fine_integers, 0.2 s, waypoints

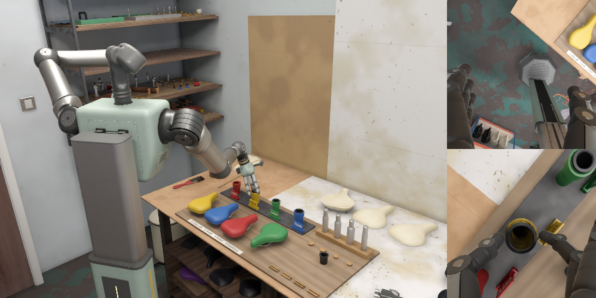R 661 -339 112, 4 -34 -94, -98 -21 4, 48, tips 0 -34 145, 23 99 133, 0 32 146, -23 102 130. L 451 263 537, 0 0 -100, 0 -100 0, 126, tips 0 76 145, 23 -74 147, 0 -74 147, -23 -74 147. Base. Camera -1139 -769 1059, 88 29 -36, 29 -95 -5
66115,-33922,11157,22360,-18006,3633,4845,0,-3383,14514,2303,9860,13271,0,3231,14648,-2303,10178,12967,45127,26347,53671,-31409,-3,43,12610,0,7574,14486,2303,-7407,14654,0,-7407,14654,-2303,-7407,14654,0,0,0

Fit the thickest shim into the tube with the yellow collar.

66026,-33971,12459,22373,-17985,3625,4869,0,-3370,14525,2303,10101,13036,0,3251,14645,-2303,10195,12911,45089,26327,53699,-31399,-7,24,12610,0,7575,14485,2303,-7409,14653,0,-7409,14653,-2303,-7409,14653,-16,10,2
